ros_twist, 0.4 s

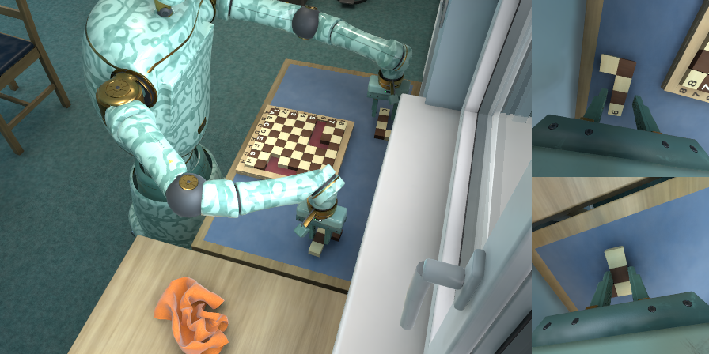R 611 -286 32, 0 0 -100, -100 8 0, 28. L 681 172 50, -1 0 -100, -100 -5 1, 45. Base. Camera 756 -946 1100, -25 58 -78, 94 33 -5

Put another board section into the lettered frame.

right_twist: {linear: {x: -0.062, y: 0.069, z: 0.096}, angular: {x: -0.03, y: -0.01, z: 0.62}}
right_gripper: {position: 0.000}
left_twist: {linear: {x: 0.000, y: 0.000, z: 0.000}, angular: {x: 0.00, y: 0.00, z: 0.00}}
left_gripper: {position: 0.045}
cmd_vel: {linear: {x: 0.000, y: 0.000}, angular: {z: 0.000}}
